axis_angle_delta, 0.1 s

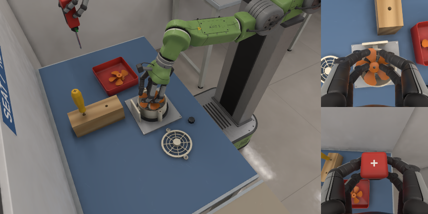R 717 -225 300, 71 6 -71, 8 -100 0, 35, tips 18 -26 146, 18 25 146, -18 25 146, -18 -26 146. L 583 132 106, 43 -4 -90, -11 -99 -1, 17, tips 18 17 147, 18 -17 147, -18 -18 147, -18 18 147. Base. Camera 805 639 747, -30 -54 -79, -88 48 1

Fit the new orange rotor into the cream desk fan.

right position: 0.4 0.5 -0.1; rotation: -0.54 0.84 0.10 0.3; gripper: 2.0; thumb: 0.0 3.0 -1.4; index: 0.1 -4.2 -2.2; middle: 0.1 -4.1 -2.1; ring: 0.1 4.1 -2.0
left position: 0.3 0.3 -0.3; rotation: -0.66 0.75 0.07 0.2; gripper: 1.8; thumb: 0.0 0.0 0.0; index: 0.0 0.0 0.0; middle: 0.0 1.2 -0.4; ring: 0.0 -1.2 -0.4
base: -1.3 -1.2 0.0
